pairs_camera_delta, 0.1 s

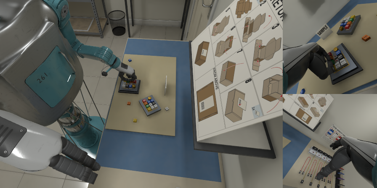R -134 108 281, 3 56 83, 95 25 -20, 96, tips 15 -12 123, 21 106 124, 4 106 125. L -74 -78 1002, 4 57 82, -100 2 4, 0, tips 17 -38 105, 19 -55 105, 6 -43 74. Base. Camera 818, -3 -56 -83

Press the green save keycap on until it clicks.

R: position x=+2 y=+0 z=+0 rotation rx=+0.0 ry=+0.0 rz=+0.0 | L: position x=-1 y=+3 z=+5 rotation rx=+0.4 ry=-0.7 rz=+0.5 grip=+9 thumb thumb_x=+1 thumb_y=+9 thumb_z=+4 index index_x=-3 index_y=-13 index_z=+4 middle middle_x=+0 middle_y=-1 middle_z=+0
